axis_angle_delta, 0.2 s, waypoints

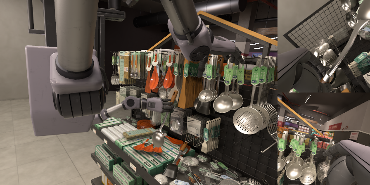R 467 -173 688, 48 41 -78, 87 -10 48, 96, tips 15 -12 123, 26 105 124, 5 106 125, -16 106 122, -40 102 103. L 530 209 426, 98 21 -5, -22 97 -5, 14, tips 16 -32 124, 22 -60 125, 5 -61 125, -12 -55 122, -30 -56 109. Base. Camera 36 -646 709, 33 92 -21, 95 -32 5

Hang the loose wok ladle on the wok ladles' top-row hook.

right position: 0.0 0.0 0.0; thumb: 0.0 0.0 0.0; index: 0.0 0.0 0.0; ring: 0.0 0.0 0.0
left position: 1.0 -1.0 5.4; rotation: 0.37 -0.91 -0.20 5.0; gripper: 0.0; thumb: 0.4 -3.1 -1.4; index: -0.2 1.9 -0.8; middle: 0.0 1.0 -0.4; ring: 0.0 0.4 -0.2; little: 0.0 -0.1 0.0
base: 0.0 0.0 0.0
